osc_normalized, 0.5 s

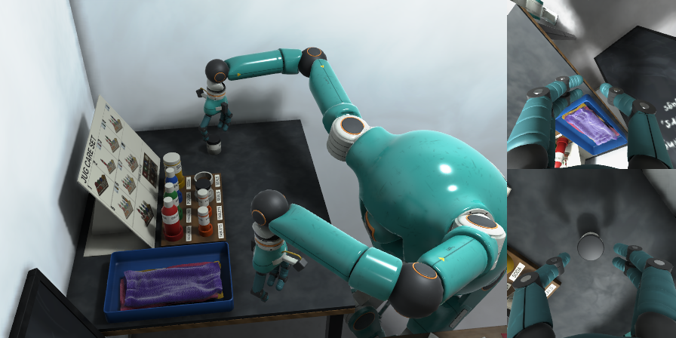R 329 -650 85, 5 -13 -99, -92 -39 0, 63, tips 0 -41 145, 12 40 146, -12 39 146. L 523 77 164, 1 0 -100, 88 48 0, 24, tips 0 21 145, 12 -20 146, -12 -21 146. Base. Camera 900 773 1110, -35 -71 -61, -89 46 -3

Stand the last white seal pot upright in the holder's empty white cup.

[0.022, -0.017, -0.126, 0.004, -0.013, 0.000, -0.01, 0.000, 0.000, 0.000, 0.000, 0.000, 0.000, 0.000, 0.000, 0.000, 0.000, 0.000, 0.000, 0.000, 0.000, 0.000, 0.61, 0.000, 0.000, 0.000, 0.000, 0.000, 0.000, 0.000, 0.000, 0.000, 0.000, 0.000, 0.000]
